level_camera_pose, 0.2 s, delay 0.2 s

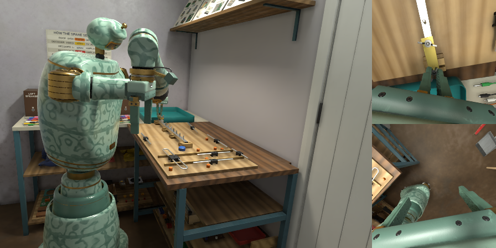R -114 169 692, 0 100 0, -13 0 -99, 110. L -168 347 1764, 0 100 0, -100 0 4, 13. Base. Camera 440, 1 23 97, 100 -6 0
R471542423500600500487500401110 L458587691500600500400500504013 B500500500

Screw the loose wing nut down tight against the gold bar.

L458587691501600500400500492045
